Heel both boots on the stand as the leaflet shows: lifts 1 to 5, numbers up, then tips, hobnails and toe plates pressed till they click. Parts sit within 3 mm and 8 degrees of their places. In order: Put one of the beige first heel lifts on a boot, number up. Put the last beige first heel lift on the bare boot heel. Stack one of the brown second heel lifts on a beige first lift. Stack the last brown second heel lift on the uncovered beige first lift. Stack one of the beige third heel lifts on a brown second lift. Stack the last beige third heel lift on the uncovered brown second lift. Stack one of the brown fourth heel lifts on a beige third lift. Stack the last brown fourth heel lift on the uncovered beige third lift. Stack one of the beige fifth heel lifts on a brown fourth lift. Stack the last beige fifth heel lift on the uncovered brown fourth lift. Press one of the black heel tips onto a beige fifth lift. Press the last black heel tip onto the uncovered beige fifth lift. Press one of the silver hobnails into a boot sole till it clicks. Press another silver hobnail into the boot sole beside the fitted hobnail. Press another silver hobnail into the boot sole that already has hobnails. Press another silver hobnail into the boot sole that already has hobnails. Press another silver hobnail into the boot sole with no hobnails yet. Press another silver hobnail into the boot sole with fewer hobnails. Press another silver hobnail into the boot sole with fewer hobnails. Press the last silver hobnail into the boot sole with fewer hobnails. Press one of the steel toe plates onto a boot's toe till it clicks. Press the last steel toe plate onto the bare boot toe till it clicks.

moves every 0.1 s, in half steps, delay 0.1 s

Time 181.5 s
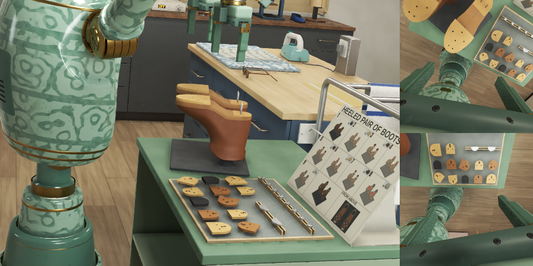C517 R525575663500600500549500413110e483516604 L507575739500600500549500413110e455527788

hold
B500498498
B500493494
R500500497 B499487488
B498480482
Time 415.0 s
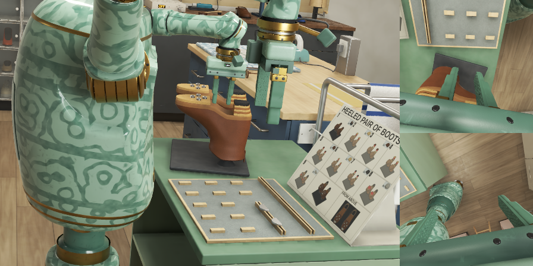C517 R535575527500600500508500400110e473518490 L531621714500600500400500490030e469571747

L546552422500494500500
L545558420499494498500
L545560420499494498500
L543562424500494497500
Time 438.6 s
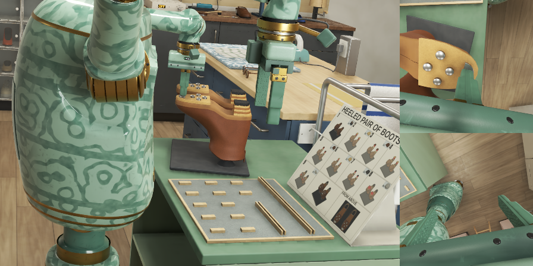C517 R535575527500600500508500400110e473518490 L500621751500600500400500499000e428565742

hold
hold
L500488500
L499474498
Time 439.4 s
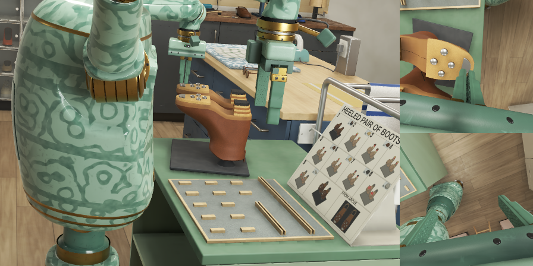C517 R535575527500600500508500400110e473518490 L499608749501600500400501499034e427562741

L482420466500500500540e492474493
L480432465498500501540e492474493
L484452469498500501538
L489468478
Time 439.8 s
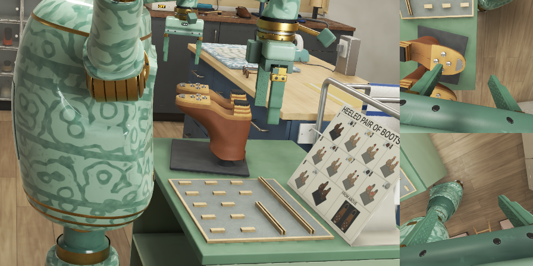C517 R535575526500600500508500400110e473517490 L495593742501600500400501499110e425557740

L494484489
hold
hold
hold
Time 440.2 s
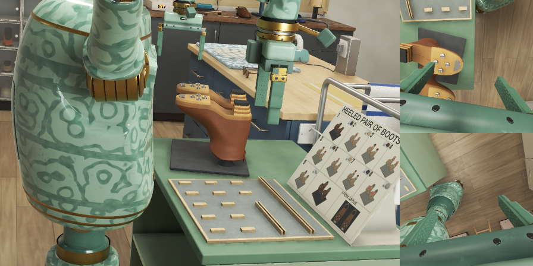C517 R535575527500600500508500400110e473517490 L494591740500600500400500499110e424555739

L499498498
hold
hold
hold
hold
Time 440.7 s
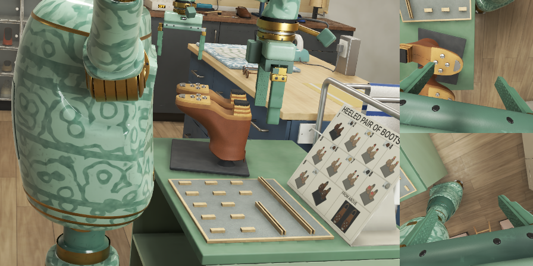C517 R535575526500600500508500400110e473517490 L494591740500600500400500499110e424555739

hold
L500500500
hold
hold
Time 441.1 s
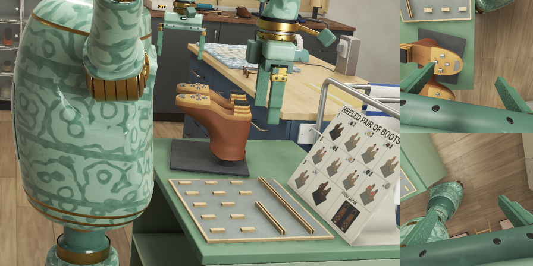C517 R535575526500600500508500400110e473517490 L494591740500600500400500499110e424555739

hold
hold
hold
hold
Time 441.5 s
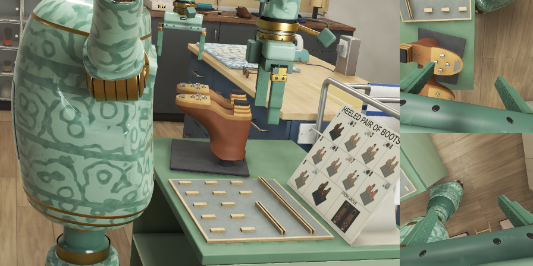C517 R535575526500600500508500400110e473517490 L494591740500600500400500499110e424555739

done
